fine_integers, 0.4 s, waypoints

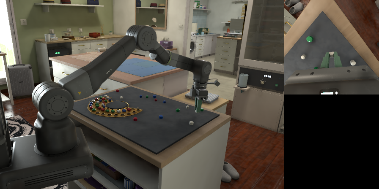R 771 91 52, 0 0 -100, -26 -96 0, 14. Base. Camera 40 -846 533, 38 86 -33, 92 -39 2
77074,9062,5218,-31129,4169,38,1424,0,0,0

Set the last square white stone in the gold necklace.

64421,18314,7010,-31458,-330,65,24,9,-7,0
